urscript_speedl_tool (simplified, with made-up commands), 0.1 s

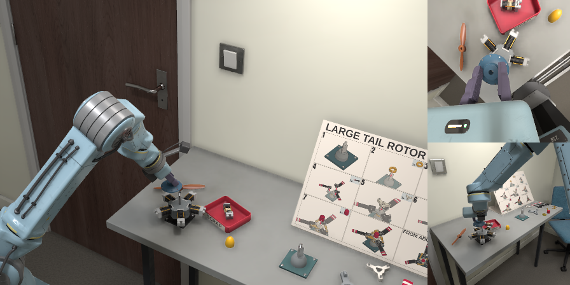R -92 947 1262, 51 83 24, 43 0 -90, 28. Camera 1092, 1 54 84, 100 -2 0

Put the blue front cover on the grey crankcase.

speedl(in_tool([0.000, 0.028, 0.065, 0.00, 0.00, 0.00]), a=5)
rq_move(255)
